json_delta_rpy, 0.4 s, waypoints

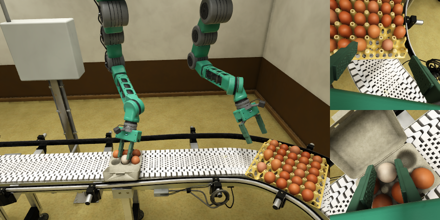R 323 -217 63, 53 -23 -82, -40 -91 -1, 36. L 328 386 168, 49 36 -79, 59 -81 0, 104. Base. Camera 1115 -31 775, -86 1 -50, 3 100 -3

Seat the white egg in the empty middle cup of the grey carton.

{"right": {"position": {"x": 0.2, "y": 0.0, "z": -11.5}, "rotation": {"roll": 0.0, "pitch": 0.0, "yaw": 0.1}, "grip": 0.32}, "left": {"position": {"x": 0.1, "y": 0.0, "z": 0.0}}}
